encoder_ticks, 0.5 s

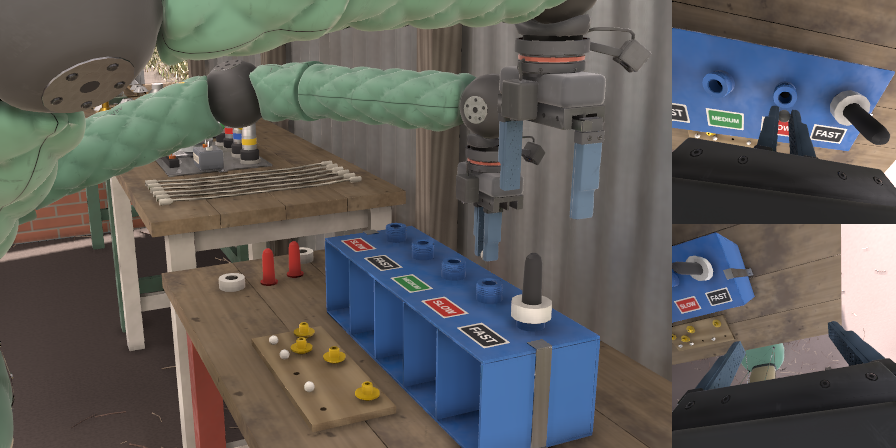R joints -23 133 32 96 128 -88 26, 721 -439 399, 0 0 -100, 0 -100 0, 110. L joints 107 9 -96 75 107 -91 62, 843 -146 228, 0 0 -100, -6 -100 0, 14. Torso joints 478. Base. Camera 236 -1101 611, 35 89 -29, 93 -37 -2
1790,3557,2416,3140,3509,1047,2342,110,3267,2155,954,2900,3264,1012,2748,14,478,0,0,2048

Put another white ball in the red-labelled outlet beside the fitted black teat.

1790,3557,2416,3140,3509,1047,2343,110,3262,2152,950,2892,3259,1019,2783,8,478,0,0,2048
